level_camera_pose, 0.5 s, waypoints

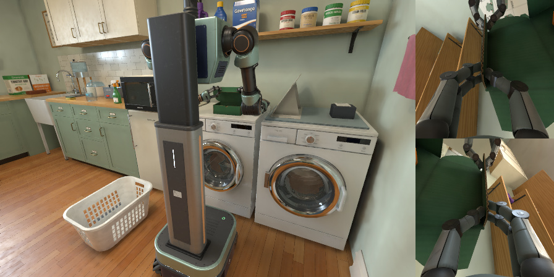R 231 169 1452, -57 -34 75, -25 -80 -55, 0, tips 0 -6 145, 12 9 146, -12 7 146. L 90 169 1518, 94 -35 5, 26 79 55, 0, tips 0 7 144, 12 -9 146, -12 -6 146. Base. Camera 1195, -1 35 94, 100 3 0
R558542613443466575475420445000t500500500i500500500m500500500 L523542629594465505526579555000t500500500i500500500m500500500 B500500500

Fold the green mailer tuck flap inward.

R557536612448494585495401490000t500520489i500481490m500485492 L522536628599494515505599510000t500481490i500518491m500515492
